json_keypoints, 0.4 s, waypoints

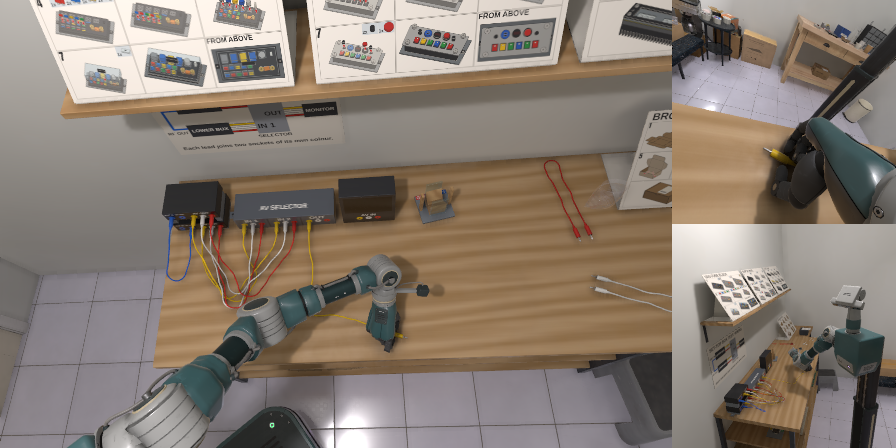R 11 -613 -4, -20 -12 -97, -56 83 2, 11, tips 17 28 106, 17 66 108, 6 44 74, -10 41 66, -22 39 59. Base. Camera -161 -434 1276, 38 -18 -91, -61 -79 -10
{"arm": {"points": [35.0, -599.0, 112.7, 19.5, -626.1, -4.2, 1.9, -600.2, -3.7], "thumb": [17.0, 28.4, 106.0], "index": [17.4, 65.5, 107.7], "middle": [6.1, 43.9, 73.7], "ring": [-10.0, 40.5, 65.7], "little": [-21.6, 39.3, 59.2]}, "base": [0.0, 0.0, 0.000]}

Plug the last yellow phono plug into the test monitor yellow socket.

{"arm": {"points": [35.3, -597.9, 111.0, 17.8, -623.4, -5.6, 4.1, -603.4, -5.4], "thumb": [18.1, 33.4, 106.2], "index": [18.4, 60.6, 107.7], "middle": [6.0, 44.1, 73.3], "ring": [-10.1, 40.8, 65.1], "little": [-21.0, 39.4, 58.7]}, "base": [-0.1, 0.0, 0.000]}
